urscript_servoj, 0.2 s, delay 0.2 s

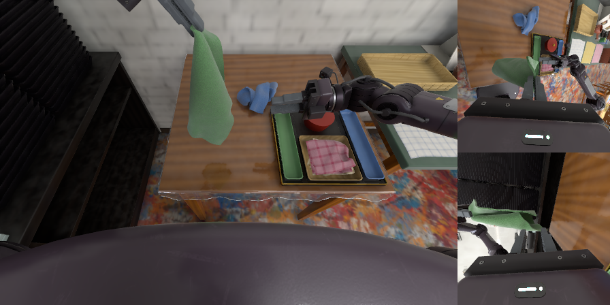R joints 102 72 -124 107 1 54 -30, 469 -125 895, 0 98 -18, 19 -17 -97, 31. L joints 148 43 -113 105 -54 49 -5, 453 56 1096, 13 -53 -84, -4 -85 53, 3. Torso joints 556. Base. Head 0 60. Camera 121 -1 1250, 50 0 -87, 0 -100 0
servoj([1.7850, 1.2509, -2.1576, 1.8727, 0.0164, 0.9343, -0.5274]) # right
rq_move(184) # right
servoj([2.5910, 0.7440, -1.9650, 1.8404, -0.9459, 0.8639, -0.0921]) # left
rq_move(248) # left
set_torso([0.556])
set_base([0.000, 0.000, 0.0000])
set_head([-0.0003, 1.0458])

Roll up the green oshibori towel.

servoj([1.7665, 1.2125, -2.1729, 1.8717, 0.0893, 0.9072, -0.7951]) # right
servoj([2.5912, 0.7442, -1.9651, 1.8403, -0.9455, 0.8641, -0.0933]) # left
rq_move(246) # left
set_base([0.000, 0.000, -0.0001])
